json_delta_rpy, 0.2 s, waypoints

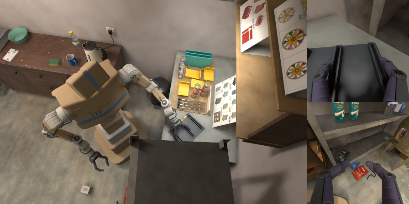R 334 -251 785, 85 11 -52, 17 -98 6, 40, tips 0 -29 146, 0 28 147. L 537 390 842, 82 0 -57, 0 -100 1, 115, tips 0 63 147, 0 -68 146. Base. Camera 717 -42 2306, -35 26 -90, 62 78 -1

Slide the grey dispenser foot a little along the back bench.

{"right": {"position": {"x": -0.1, "y": 0.0, "z": 0.0}, "grip": 0.32, "thumb": {"thumb_x": 0.0, "thumb_y": 0.6, "thumb_z": 0.1}, "index": {"index_x": 0.0, "index_y": 0.6, "index_z": -0.5}}, "left": {"position": {"x": -8.1, "y": -5.8, "z": -0.9}, "rotation": {"roll": 0.5, "pitch": 0.5, "yaw": -3.7}, "grip": 0.79, "thumb": {"thumb_x": 0.0, "thumb_y": -32.4, "thumb_z": 1.0}, "index": {"index_x": 0.0, "index_y": 58.7, "index_z": -3.0}}, "base": {"forward": 0.0, "left": -0.1, "turn_left": 0.0}}
